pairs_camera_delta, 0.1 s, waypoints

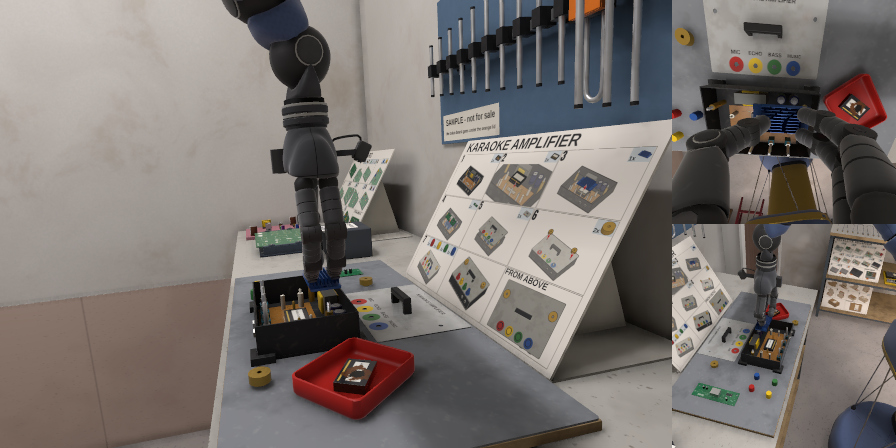R -24 49 566, 8 98 16, 21 14 -97, 34, tips 0 -30 176, 15 27 178, -15 27 178. Base. Camera 252, -7 -98 -16

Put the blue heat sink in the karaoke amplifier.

position x=-31 y=+7 z=+24 rotation rx=+0.7 ry=-0.2 rz=+0.5 grip=-15 thumb thumb_x=+0 thumb_y=+20 thumb_z=-7 index index_x=+0 index_y=-15 index_z=-4 middle middle_x=+0 middle_y=-15 middle_z=-5 | base forward=+0 left=+0 turn_left=+0.0
